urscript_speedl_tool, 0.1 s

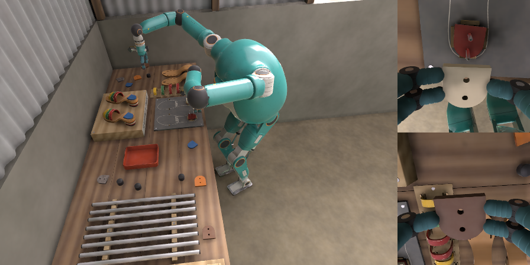R -390 786 1420, 0 100 1, -9 -1 100, 44, tips 0 -34 131, 12 28 130, -12 27 130. L -48 873 1067, 1 100 -1, -9 1 100, 42, tips 0 32 130, 12 -27 130, -12 -27 130. Base. Camera 956, -3 71 71, 100 4 0

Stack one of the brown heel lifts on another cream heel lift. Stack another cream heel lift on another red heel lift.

speedl(in_tool([0.000, 0.000, 0.000, 0.00, 0.00, 0.00]), a=5) # right
rq_move(196) # right
set_thumb([0.000, 0.000, 0.000]) # right
set_index([0.000, 0.000, 0.000]) # right
set_middle([0.000, 0.000, 0.000]) # right
speedl(in_tool([0.052, 0.006, 0.014, -0.06, -0.02, 0.06]), a=5) # left
rq_move(201) # left
set_thumb([0.000, 0.000, 0.000]) # left
set_index([0.000, 0.000, 0.000]) # left
set_middle([0.000, 0.000, 0.000]) # left
set_base([0.000, 0.000, 0.00])
